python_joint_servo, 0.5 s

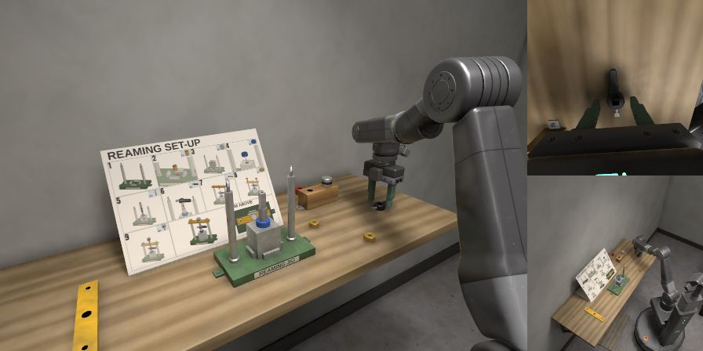R joints -22 37 67 0 76 65, 601 152 31, 0 0 -100, -67 -74 1, 54. Torso joints 257. Base. Camera -289 275 435, 90 26 -35, 26 -96 -4
arm.servo_j([-0.391, 0.650, 1.164, -0.003, 1.331, 1.129])
arm.gripper.move(0.054)
torso.move(0.257)
base.move(0.000, 0.000, 0.000)

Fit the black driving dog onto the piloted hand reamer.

arm.servo_j([-0.390, 0.662, 1.198, -0.002, 1.280, 1.129])
